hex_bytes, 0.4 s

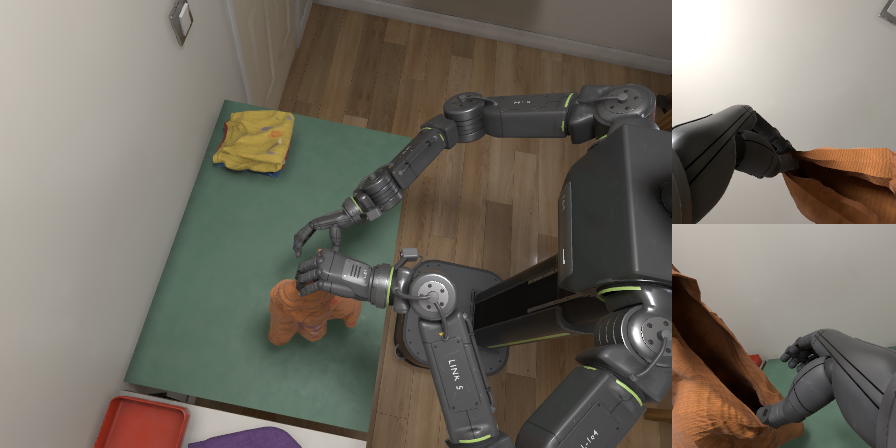R 12 848 247, -26 47 -84, -96 -4 27, 60, tips 14 3 105, 18 75 105, 3 76 105, -10 76 102, -23 78 91. L -6 643 157, -67 74 -2, 70 62 -36, 0, tips 13 -33 105, 17 -43 106, 4 -40 105, -11 -38 102, -23 -40 92. Base. Camera 1155, 6 93 36, 100 -7 0

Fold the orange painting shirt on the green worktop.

64B8097BA8008008003C27F47FD7FF8008008008008008008008008008008008008047FF7FF800800800FFF800800800800800800800800800800800800800800800800800800
